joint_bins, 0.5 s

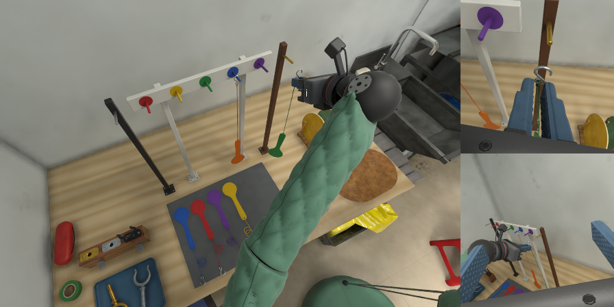R joints 29 77 64 140 92 -98 -141, 291 -501 762, 100 5 -7, 5 -100 -3, 110. L joints 80 -3 -62 103 -145 85 42, 697 -370 489, 67 -53 -52, -68 -72 -14, 10. Torso joints 688. Camera 640 105 902, 25 -44 -86, -89 -45 -3

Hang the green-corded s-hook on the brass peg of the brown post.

128 128 128 128 128 128 128 255 122 118 132 115 117 122 149 0 128
